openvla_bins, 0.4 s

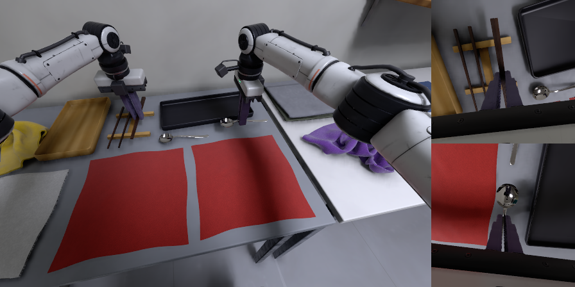R 93 -82 622, 0 67 75, -18 -73 65, 6. L -279 -101 633, -2 60 80, 100 -7 7, 11. Base. Head 0 48. Camera 468, 0 -67 -74

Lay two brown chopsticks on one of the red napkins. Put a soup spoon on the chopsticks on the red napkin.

159 129 117 128 128 128 9 155 138 110 128 153 156 15 128 128 128 128 128
